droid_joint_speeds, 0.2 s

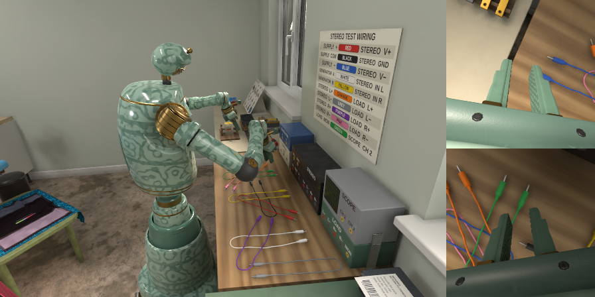R joints 56 19 -61 99 71 -106 70, 521 -38 110, 35 17 -92, 44 -90 0, 23. L joints 42 63 -38 126 86 -106 83, 465 316 175, 40 2 -91, 1 -100 -2, 23. Torso joints 313. Base. Camera 43 -1126 707, 20 89 -41, 97 -25 -7

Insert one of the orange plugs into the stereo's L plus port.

[0.16, -0.63, -0.13, -0.84, -0.19, 0.46, -0.78, 0.79, 0.00, 0.00, 0.00, 0.00, 0.00, 0.00, 0.00, 0.80, 0.000, 0.000, 0.000, 0.00]
